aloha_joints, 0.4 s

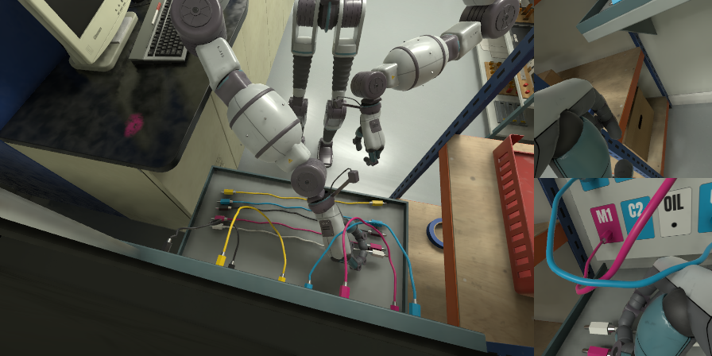R joints 76 16 -101 63 25 -15 117, 840 144 825, 6 70 -71, 100 -9 0, 0, tips 26 47 134, 28 64 136, 9 56 78. L joints 17 40 -53 115 -9 -84 89, 457 175 705, 1 -1 -100, -88 -48 -1, 17, tips 24 -32 133, 26 -84 135, 9 -54 93. Torso joints 555. Base. Camera 1015 -30 1539, -45 -14 -88, -15 99 -7
[0.297, 0.689, -0.926, 2.012, -0.157, -1.461, 1.548, 0.15, 0.024, -0.032, 0.133, 0.026, -0.084, 0.135, 0.009, -0.054, 0.093, 1.328, 0.273, -1.770, 1.091, 0.440, -0.266, 2.042, 0.00, 0.026, 0.047, 0.134, 0.028, 0.064, 0.136, 0.009, 0.056, 0.078, 0.555, 0.000, 0.000, 0.000]

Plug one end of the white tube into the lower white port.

[0.298, 0.690, -0.925, 2.015, -0.158, -1.462, 1.548, 0.15, 0.024, -0.032, 0.133, 0.025, -0.085, 0.135, 0.009, -0.054, 0.093, 1.246, 0.412, -1.655, 1.370, 0.269, -0.447, 2.120, 0.00, 0.026, 0.060, 0.127, 0.031, 0.051, 0.128, 0.009, 0.056, 0.078, 0.554, 0.000, 0.000, 0.000]
